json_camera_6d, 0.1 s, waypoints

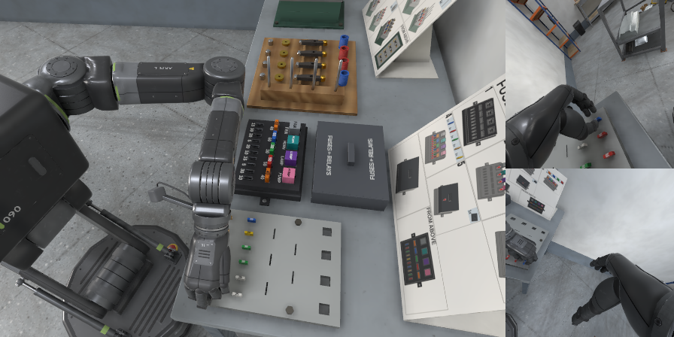R -262 186 298, 6 59 81, 90 32 -30, 96, tips 15 -12 123, 21 106 124, 4 106 125, -13 107 122, -28 104 102. L -88 227 611, 6 65 76, 18 -75 63, 13, tips 15 -33 124, 24 -61 126, 6 -61 125, -9 -40 66, -21 -39 59. Base. Camera 655, -6 -59 -81
{"right": {"position": [-0.262, 0.186, 0.298], "rotation": [0.430, -0.745, 0.510, 0.901, 0.317, -0.297], "gripper": 0.096, "thumb": [0.015, -0.012, 0.123], "index": [0.021, 0.106, 0.124], "middle": [0.004, 0.106, 0.125], "ring": [-0.013, 0.107, 0.122], "little": [-0.028, 0.104, 0.102]}, "left": {"position": [-0.088, 0.227, 0.611], "rotation": [-0.982, -0.095, 0.161, 0.176, -0.755, 0.632], "gripper": 0.013, "thumb": [0.015, -0.033, 0.124], "index": [0.024, -0.061, 0.126], "middle": [0.006, -0.061, 0.125], "ring": [-0.009, -0.040, 0.066], "little": [-0.021, -0.039, 0.059]}, "base": [0.000, 0.000, 0.000]}

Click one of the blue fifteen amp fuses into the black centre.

{"right": {"position": [-0.262, 0.186, 0.298], "rotation": [0.430, -0.744, 0.511, 0.901, 0.316, -0.298], "gripper": 0.096, "thumb": [0.015, -0.012, 0.123], "index": [0.021, 0.106, 0.124], "middle": [0.004, 0.106, 0.125], "ring": [-0.013, 0.107, 0.122], "little": [-0.028, 0.104, 0.102]}, "left": {"position": [-0.086, 0.233, 0.619], "rotation": [-0.983, -0.095, 0.160, 0.175, -0.757, 0.630], "gripper": 0.014, "thumb": [0.015, -0.032, 0.124], "index": [0.023, -0.061, 0.125], "middle": [0.006, -0.061, 0.125], "ring": [-0.010, -0.039, 0.065], "little": [-0.022, -0.039, 0.059]}, "base": [0.000, 0.000, -0.001]}
